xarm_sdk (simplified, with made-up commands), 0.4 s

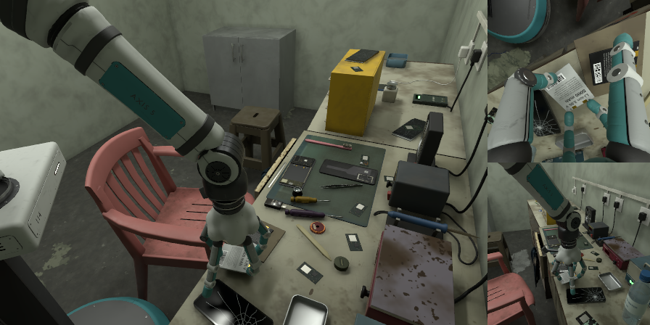R 541 -196 39, 2 -1 -100, 82 -57 3, 69, tips 0 -43 147, 99 -32 140, 24 35 147, -25 35 147, -94 -30 144. Camera 467 -590 560, 21 79 -57, 95 -30 -6
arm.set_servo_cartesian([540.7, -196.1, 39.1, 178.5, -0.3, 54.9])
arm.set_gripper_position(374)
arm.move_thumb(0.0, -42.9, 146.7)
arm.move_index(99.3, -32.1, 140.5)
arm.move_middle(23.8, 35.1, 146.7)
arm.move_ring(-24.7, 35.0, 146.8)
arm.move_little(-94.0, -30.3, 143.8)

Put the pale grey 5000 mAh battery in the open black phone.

arm.set_servo_cartesian([598.6, -142.4, 70.7, 165.4, 0.0, 74.8])
arm.set_gripper_position(293)
arm.move_thumb(0.0, -30.1, 143.2)
arm.move_index(99.3, -32.0, 140.6)
arm.move_middle(18.9, 26.1, 144.1)
arm.move_ring(-19.2, 25.8, 144.1)
arm.move_little(-97.9, -31.9, 141.4)
